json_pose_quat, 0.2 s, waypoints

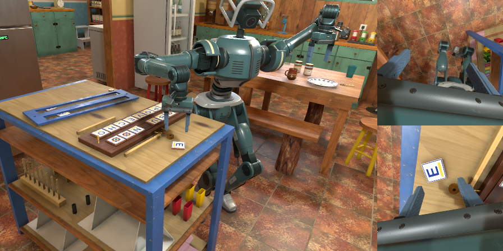R 390 -509 87, 0 1 -100, -51 -86 -1, 66. L 349 228 310, 0 0 -100, 0 -100 0, 110. Base. Camera 1244 -922 557, -79 43 -43, 45 89 7
{"right": {"position": [0.390, -0.509, 0.087], "rotation": [0.004, -0.964, 0.266, 0.003], "gripper": 0.066}, "left": {"position": [0.349, 0.228, 0.310], "rotation": [0.000, 1.000, 0.000, 0.000], "gripper": 0.110}, "base": [0.000, 0.000, 0.000]}

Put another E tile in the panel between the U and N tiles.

{"right": {"position": [0.404, -0.507, 0.065], "rotation": [0.004, -0.970, 0.245, -0.003]}}
